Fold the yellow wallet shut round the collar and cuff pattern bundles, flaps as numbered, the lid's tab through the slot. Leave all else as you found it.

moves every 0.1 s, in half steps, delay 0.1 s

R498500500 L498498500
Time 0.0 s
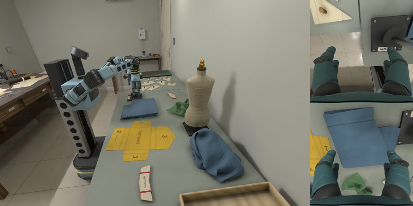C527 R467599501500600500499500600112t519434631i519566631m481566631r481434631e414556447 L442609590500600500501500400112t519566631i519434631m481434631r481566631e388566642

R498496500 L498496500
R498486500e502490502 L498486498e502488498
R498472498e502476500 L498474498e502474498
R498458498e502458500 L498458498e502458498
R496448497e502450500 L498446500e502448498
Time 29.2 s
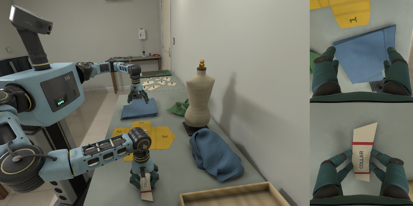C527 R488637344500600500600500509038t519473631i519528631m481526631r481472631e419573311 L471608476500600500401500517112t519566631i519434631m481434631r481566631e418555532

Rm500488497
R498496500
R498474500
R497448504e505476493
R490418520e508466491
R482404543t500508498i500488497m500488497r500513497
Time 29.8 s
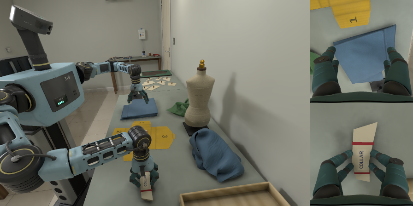C527 R488634344500600500600500509034t519475630i519526630m481524630r481474630e419571311 L471608476500600500401500517112t519566631i519434631m481434631r481566631e418555532

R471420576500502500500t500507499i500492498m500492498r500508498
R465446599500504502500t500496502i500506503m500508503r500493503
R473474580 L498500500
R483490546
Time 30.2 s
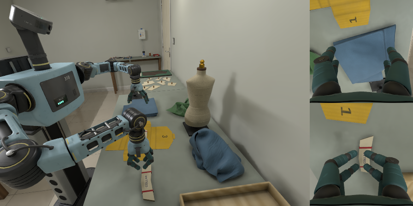C527 R484621355501600499600499508015t519483629i519515628m481513628r481486628e421567311 L471608476500600500401500517112t519566631i519434631m481434631r481566631e418555532

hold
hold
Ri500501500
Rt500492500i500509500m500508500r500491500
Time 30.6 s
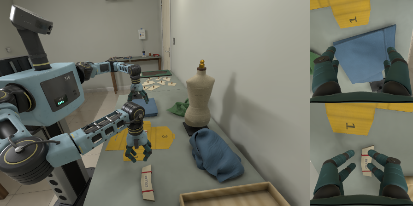C527 R483619361500600499600500508029t519477631i519522631m481523631r481478631e423568313 L471608476500600500401500517112t519566631i519434631m481434631r481566631e418555532

R498498500t500484500i500517500m500516500r500484500
Ri500515500r500485500
hold
hold
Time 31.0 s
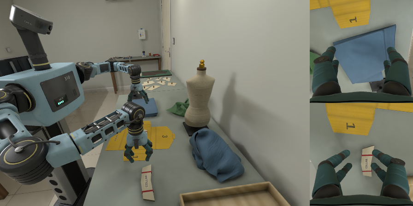C527 R483619361500600499600500508054t519464631i519535631m481534631r481466631e423568313 L471608476500600500401500517112t519566631i519434631m481434631r481566631e418555532

hold
R499502494
R504510476
R512520458
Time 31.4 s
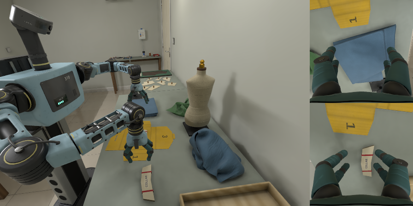C527 R483620360500600499600500508061t519461631i519538631m481538631r481462631e423568313 L471608476500600500401500517112t519566631i519434631m481434631r481566631e418555532

R518532436500498498500
R522536427
R519534430500496498500
R514526446
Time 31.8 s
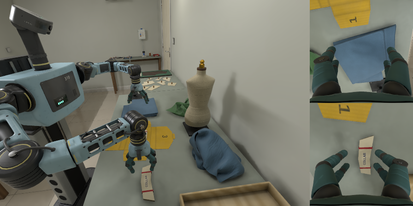C527 R486625350500600500600500509061t519461631i519539631m481538631r481461631e421568311 L471608476500600500401500517112t519566631i519434631m481434631r481566631e418555532

R508514469500498500500
hold
hold
R498498500
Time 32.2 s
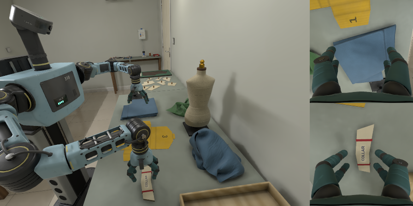C527 R488628345500600500600500510061t519461631i519539631m481538631r481461631e419569310 L471608476500600500401500517112t519566631i519434631m481434631r481566631e418555532

hold
R500506498
R507528497
R513548496
R511558498
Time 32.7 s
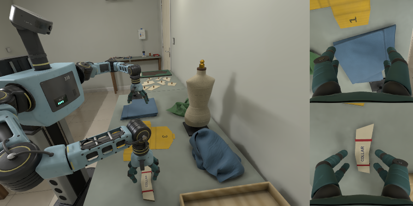C527 R489630345500600500600500510061t519461631i519539631m481538631r481461631e420570310 L471608476500600500401500517112t519566631i519434631m481434631r481566631e418555532

R507550497
R500532500
hold
R496504499
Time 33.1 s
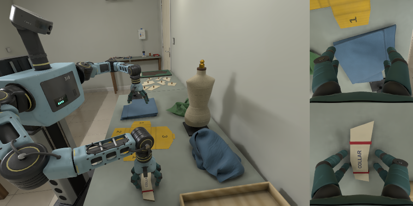C527 R490637344500600500600500510061t519461631i519538631m481538631r481462631e421573313 L471608476500600500401500517112t519566631i519434631m481434631r481566631e418555532

hold
hold
R498502500t500509500i500492500m500492500r500508500
R498500500502500500500t500512500i500488500m500488500r500512500
Rt500512500m500488500
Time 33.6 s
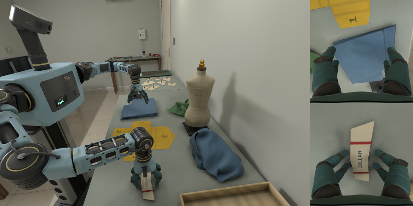C527 R490637344500600500600500510056t519465631i519537631m481536631r481464631e421573313 L471608476500600500401500517112t519566631i519434631m481434631r481566631e418555532

Rt500505500i500488500m500489500r500511500
Rt500505500i500495500m500495500r500505500
Rt500500501i500500499m500495500r500505500
Rt500503499i500496499m500496499r500505499
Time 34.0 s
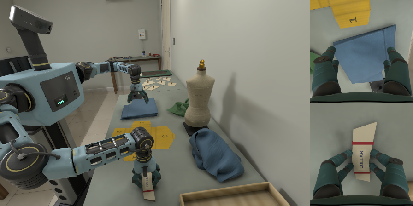C527 R490637345500600500600500510039t519473631i519528631m481527631r481472631e421573313 L471608476500600500401500517112t519566631i519434631m481434631r481566631e418555532

Rt500506499i500489498m500491498r500510498
Rt500509497i500484496m500486496r500515496
R498498500r500514496
R498476500
R495448503
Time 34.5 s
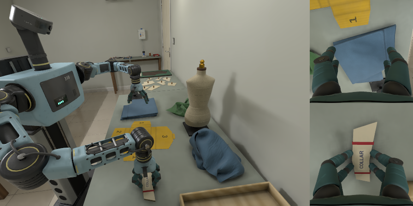C527 R490637345500600500600500510036t519474631i519527631m481526631r481473631e421573313 L471608476500600500401500517112t519566631i519434631m481434631r481566631e418555532

R490416520e504468489
R482404543e509464494
R469418576500502500500
R461444600
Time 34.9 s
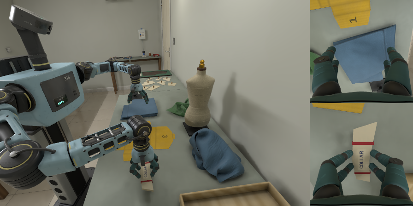C527 R488624349500600500600500510036t519474631i519527631m481526631r481474631e421569311 L471608476500600500401500517112t519566631i519434631m481434631r481566631e418555532

R455472618500504500500
R454488626500506500500
R451498627500506500500
R451498627502506502500
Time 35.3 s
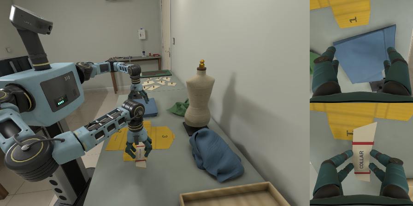C527 R482619369501600500600499507036t519474631i519527631m481526631r481474631e424568315 L471608476500600500401500517112t519566631i519434631m481434631r481566631e418555532

R451498627502506500500
R454498626502508500500e531508571
R452500625500508500500e530506577
R452502623e527506582
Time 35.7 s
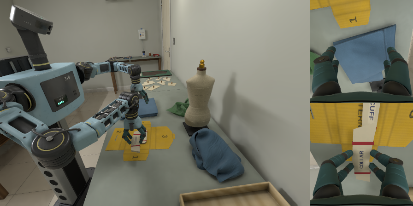C527 R474619391500600500600500503036t519474631i519527631m481526631r481474631e429571326 L471608476500600500401500517112t519566631i519434631m481434631r481566631e418555532

R453516619502506500500e519514583
R456536612
R468560585502506500500
R477574557
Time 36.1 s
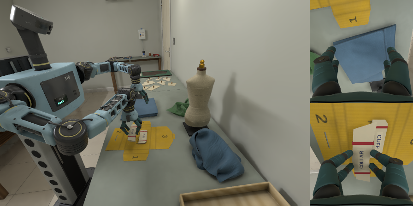C527 R467623411500600500600500499036t519474631i519527631m481526631r481474631e433573340 L471608476500600500401500517112t519566631i519434631m481434631r481566631e418555532

R489570526
R494558509
R496538499
R498524498
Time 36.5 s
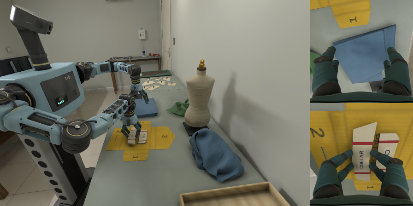C527 R465634416499600500600501498036t519474631i519527631m481526631r481474631e432578347 L471608476500600500401500517112t519566631i519434631m481434631r481566631e418555532

hold
R498504498
hold
hold
hold
